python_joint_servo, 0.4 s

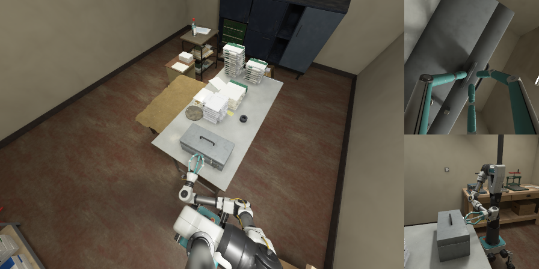R joints 32 -3 -112 88 -57 -96 101, 397 258 152, 97 22 -3, 4 0 100, 26, tips 0 -20 200, 17 9 200, -17 9 200. Torso joints 391. Camera 50 32 1142, 45 26 -85, 50 -87 0
arm.servo_j([0.560, -0.059, -1.948, 1.536, -0.990, -1.675, 1.759])
arm.gripper.move(0.026)
arm.move_thumb(0.000, -0.020, 0.200)
arm.move_index(0.017, 0.009, 0.200)
arm.move_middle(-0.017, 0.009, 0.200)
torso.move(0.391)

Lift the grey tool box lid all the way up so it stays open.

arm.servo_j([0.606, -0.031, -1.882, 1.714, -0.892, -1.658, 1.636])
